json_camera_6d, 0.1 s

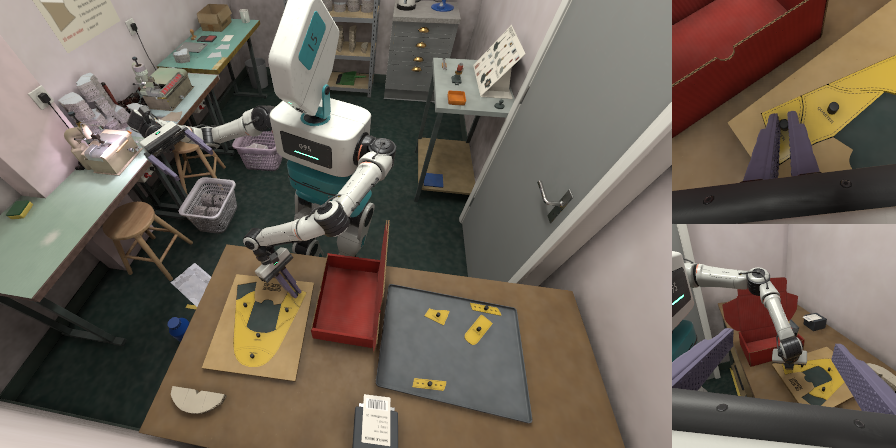R -466 -198 993, 79 59 -19, -61 69 -40, 128. L -149 253 1129, 48 78 39, -62 62 -47, 12. Base. Camera 1078, -2 -62 -79
{"right": {"position": [-0.466, -0.198, 0.993], "rotation": [0.108, -0.430, -0.896, -0.607, 0.686, -0.402], "gripper": 0.128}, "left": {"position": [-0.149, 0.253, 1.129], "rotation": [0.617, 0.019, -0.787, -0.625, 0.620, -0.475], "gripper": 0.012}, "base": [0.000, 0.000, 0.000]}

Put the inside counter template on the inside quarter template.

{"right": {"position": [-0.466, -0.198, 0.993], "rotation": [0.108, -0.430, -0.896, -0.607, 0.686, -0.402], "gripper": 0.128}, "left": {"position": [-0.149, 0.255, 1.131], "rotation": [0.617, 0.020, -0.787, -0.625, 0.620, -0.475], "gripper": 0.000}, "base": [0.000, 0.000, 0.000]}
